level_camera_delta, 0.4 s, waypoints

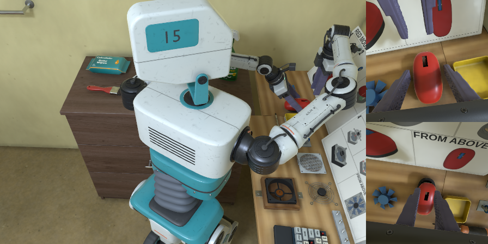R 541 858 999, -3 100 0, -6 0 -100, 30. L 486 936 1000, 67 74 -7, -10 0 -99, 73. Base. Camera 969, -1 72 69, 100 2 0

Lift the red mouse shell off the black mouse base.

R500500500 L500500500500500500476
